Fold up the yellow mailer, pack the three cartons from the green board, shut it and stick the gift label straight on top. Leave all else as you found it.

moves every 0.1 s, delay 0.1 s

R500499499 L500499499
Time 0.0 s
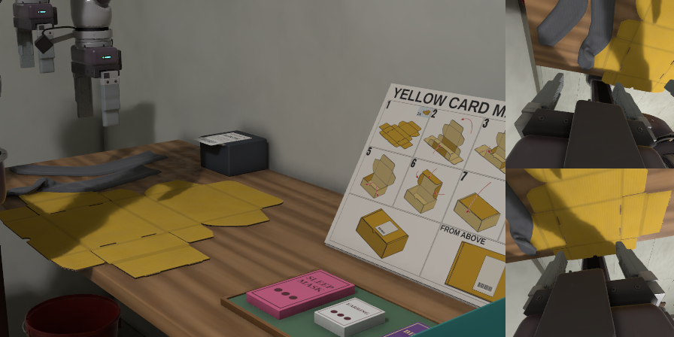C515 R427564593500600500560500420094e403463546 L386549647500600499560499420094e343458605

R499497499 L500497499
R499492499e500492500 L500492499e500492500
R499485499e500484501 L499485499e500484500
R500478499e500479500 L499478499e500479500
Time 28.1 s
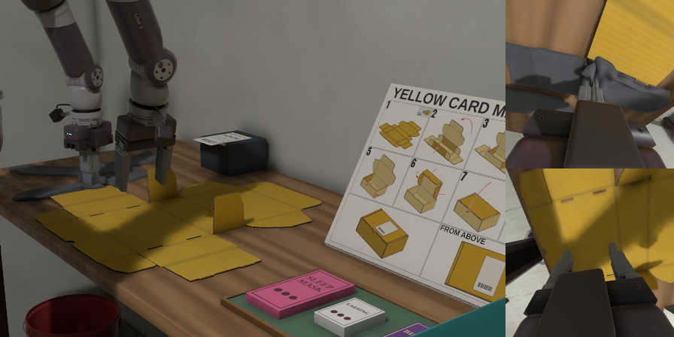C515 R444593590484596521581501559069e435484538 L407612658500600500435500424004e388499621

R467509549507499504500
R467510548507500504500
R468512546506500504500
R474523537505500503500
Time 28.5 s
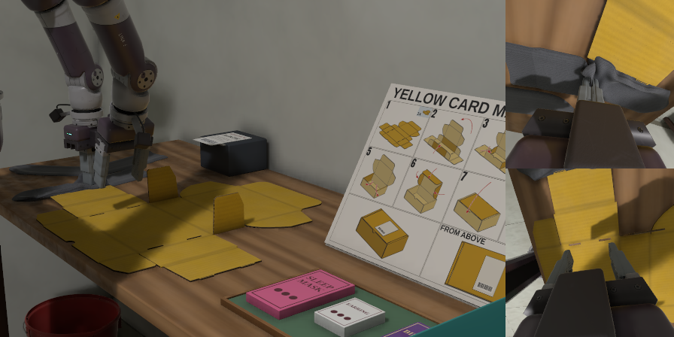C515 R431597611478593528580500560069e428496546 L407612658500600500435500424004e388499621

R481533526
R490527512
R496516503
R499510500
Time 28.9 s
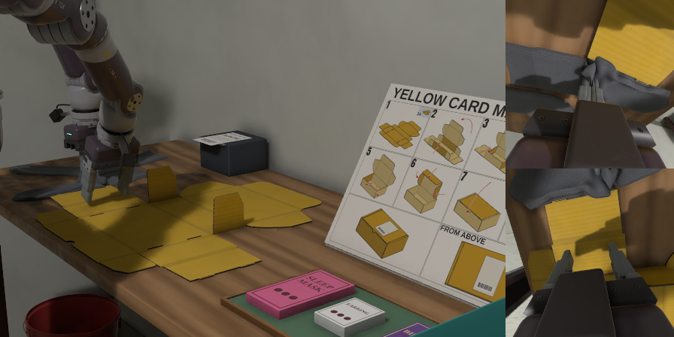C515 R422608623476592531579501561069e424515550 L407612658500600500435500424004e388498620

R500509499
R500506498 L498497502500501500500
L496495505500503500500
L496494506500503500500
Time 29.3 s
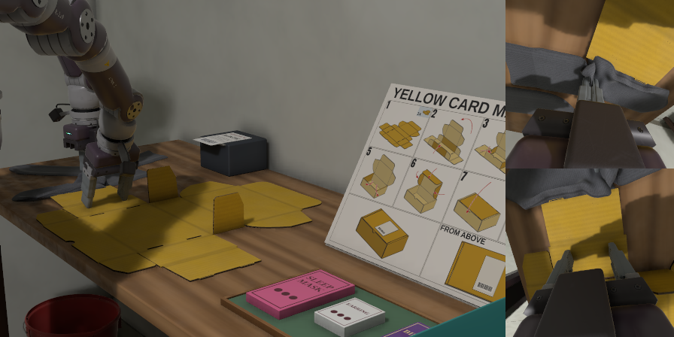C515 R422610623476591532580500561069e424518550 L407612658500600500435500424004e388499621

L496494506500502500500
L495494506500502501500
L495494506501503501500
L495493507501503500500
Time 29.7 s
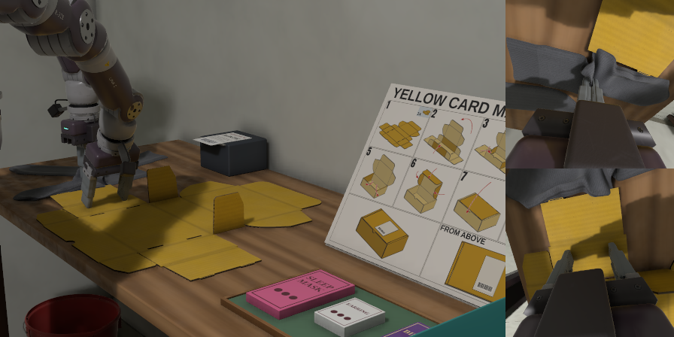C515 R422610624476591533579500561069e424518550 L405610660500600499432500427004e387498622

L495493506501503500500
L496495505
hold
hold
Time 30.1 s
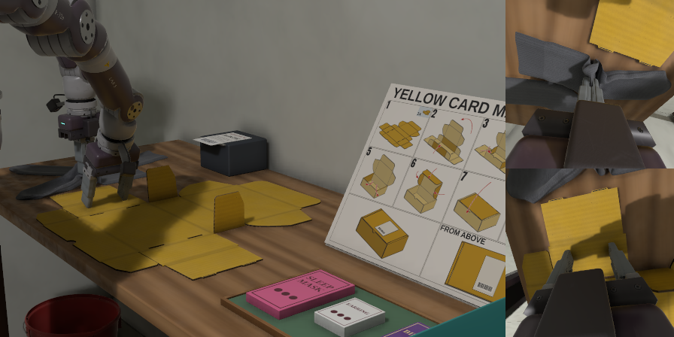C515 R422610624476591533579500561069e424519550 L404608663500600500429501429004e385497622

hold
hold
hold
R500504496 L501501497500504500500
